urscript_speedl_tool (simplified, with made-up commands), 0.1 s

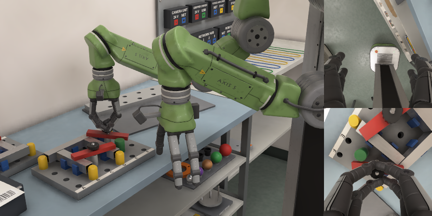R -176 512 1129, -1 100 -1, -100 -1 -2, 0, tips 19 -8 147, 18 1 143, -18 13 147, -18 4 140. L 23 453 791, 0 100 0, -26 0 96, 126, tips 18 74 147, 18 -74 147, -18 -74 147, -18 74 147. Base. Camera 606, -1 38 93, 100 2 0

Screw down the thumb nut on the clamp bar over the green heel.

right: speedl(in_tool([0.000, 0.000, 0.000, 0.03, 0.01, 1.85]), a=5)
right: rq_move(255)
right: set_thumb([0.000, 0.000, 0.000])
right: set_index([0.000, 0.000, 0.000])
right: set_middle([0.000, 0.000, 0.000])
right: set_ring([0.000, 0.000, 0.000])
left: speedl(in_tool([0.000, 0.000, 0.000, 0.00, 0.00, 0.00]), a=5)
left: rq_move(0)
left: set_thumb([0.000, 0.000, 0.000])
left: set_index([0.000, 0.000, 0.000])
left: set_middle([0.000, 0.000, 0.000])
left: set_ring([0.000, 0.000, 0.000])
set_base([0.000, 0.000, 0.00])
